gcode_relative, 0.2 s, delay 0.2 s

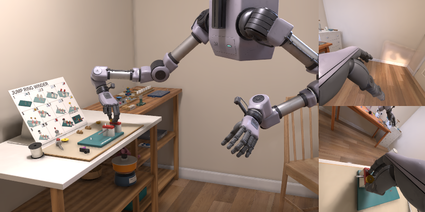R 498 -380 93, 0 0 -100, -33 94 1, 31, tips 15 24 124, 22 70 126, 5 69 125, -11 40 66, -27 38 60. L 243 364 164, 72 -6 -69, -24 -95 -17, 96, tips 15 12 123, 26 -105 124, 5 -106 125, -16 -106 122, -40 -102 103. Base. Camera 855 1495 619, -30 -92 -24, -95 31 -2

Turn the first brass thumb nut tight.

T1 G91 G1 X-0.4 Y-0.4 Z0.0 A0.0 B0.0 C-0.4 S16.4
T1 M100 (thumb) 0.1 1.3 1.0
T1 M100 (index) -0.5 -5.0 0.1
T1 M100 (middle) 0.0 -4.1 0.0
